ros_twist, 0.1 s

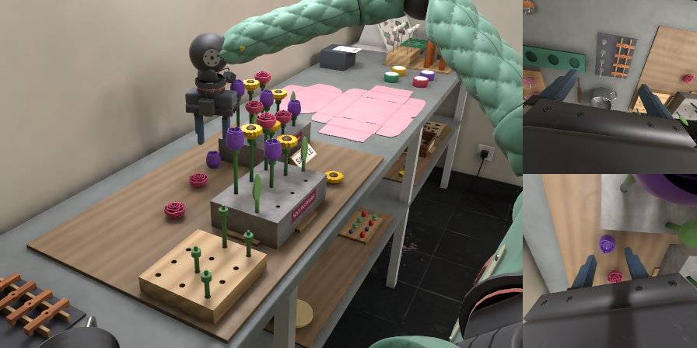R 814 -189 84, 0 0 -100, -93 -37 0, 51. L 767 417 280, 0 0 -100, 0 -100 0, 110. Camera 102 621 565, 51 -72 -47, -82 -58 0

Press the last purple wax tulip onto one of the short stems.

right_twist: {linear: {x: 0.008, y: -0.010, z: -0.024}, angular: {x: 0.00, y: 0.00, z: 0.00}}
right_gripper: {position: 0.051}
left_twist: {linear: {x: -0.001, y: 0.001, z: 0.000}, angular: {x: 0.00, y: 0.00, z: 0.00}}
left_gripper: {position: 0.110}
